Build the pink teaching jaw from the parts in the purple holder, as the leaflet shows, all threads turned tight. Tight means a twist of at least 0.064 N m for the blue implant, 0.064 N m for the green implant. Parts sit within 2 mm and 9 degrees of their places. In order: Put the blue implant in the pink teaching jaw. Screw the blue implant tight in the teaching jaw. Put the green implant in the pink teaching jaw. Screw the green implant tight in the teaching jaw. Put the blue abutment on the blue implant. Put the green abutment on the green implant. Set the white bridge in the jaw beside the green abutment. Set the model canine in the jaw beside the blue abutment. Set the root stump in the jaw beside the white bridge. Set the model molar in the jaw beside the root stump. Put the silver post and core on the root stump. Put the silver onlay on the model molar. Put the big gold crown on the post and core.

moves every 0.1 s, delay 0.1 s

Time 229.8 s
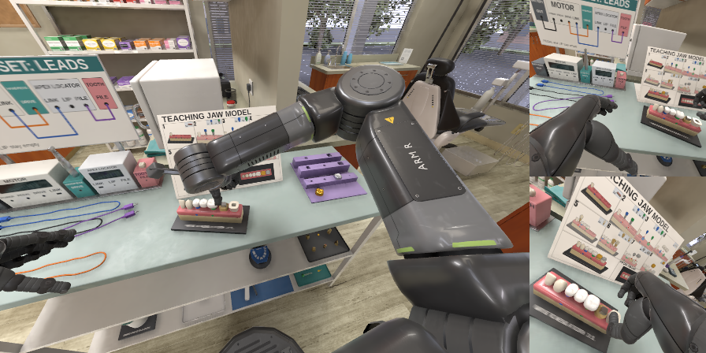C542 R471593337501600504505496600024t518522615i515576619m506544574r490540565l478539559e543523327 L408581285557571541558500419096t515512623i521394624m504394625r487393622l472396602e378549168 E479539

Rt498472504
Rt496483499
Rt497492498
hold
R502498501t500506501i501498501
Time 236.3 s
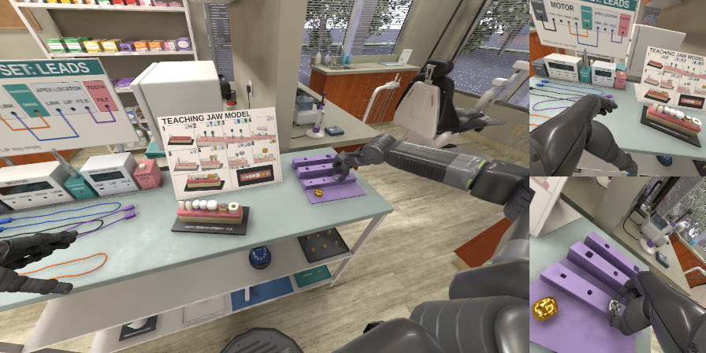C542 R576615385500600500480500598013t515528624i516566625m507544570r490540562l479540556e620550295 L408582285557571541558500419096t515512623i521394624m504394625r487393622l472396602e377549168 E479539

R499498500t501510498i501489497m500500497r500500497l500500498
R499488500
R498474500m500500497r500501497l500501498
R494461498
R487454494499501501500m500500497l500501498
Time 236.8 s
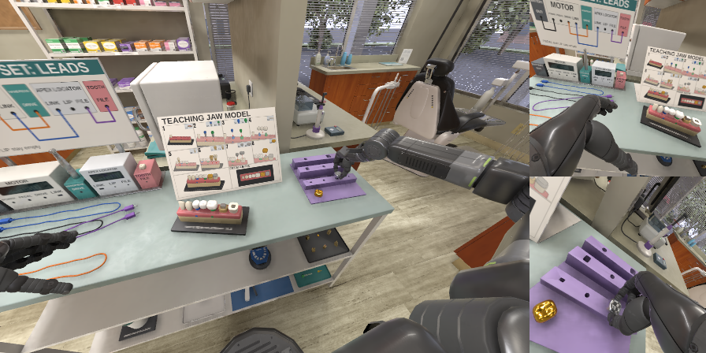C542 R576608384500600500480500598013t515528624i515566625m507544566r490541558l478540553e621549294 L408582285557571541558500419096t515512623i521394624m504394625r487393622l472396602e377549168 E479539

R474455488498502505500
R463461483498503510500m500501498r500501499l500501499
R454475478497503516500
R452486476497504519500
R449496475496504521500r499501499
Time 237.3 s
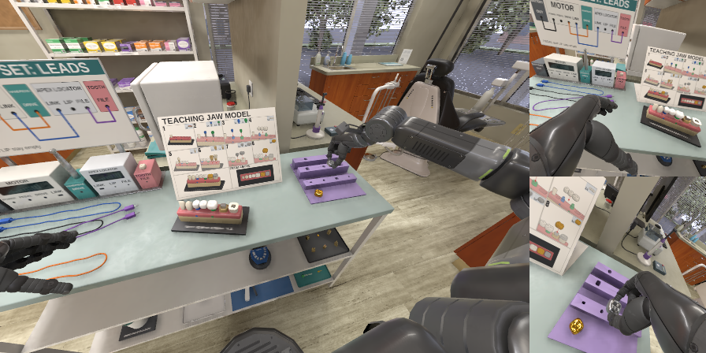C542 R560591377485599498484500599013t515528624i515566625m507545563r490542556l478542551e621547293 L408582285557571541558500419096t515512623i521394624m504394625r487393622l472396602e377549168 E479539

R450499476497504521500e501499498 Le501500500
R449501475497504521500
R448500474498504520500
R446501473498504514500
R443500473499504507500e485490522 Le501500500
